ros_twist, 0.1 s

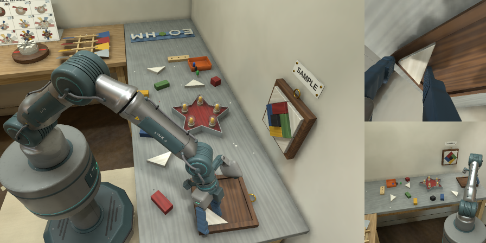R 667 -298 38, 25 -24 -94, 67 74 -1, 66. Base. Camera 526 -620 822, 6 70 -72, 100 -8 0

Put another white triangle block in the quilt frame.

twist: {linear: {x: 0.000, y: 0.003, z: 0.029}, angular: {x: 0.00, y: 0.00, z: 0.00}}
gripper: {position: 0.066}
cmd_vel: {linear: {x: 0.000, y: 0.000}, angular: {z: 0.00}}
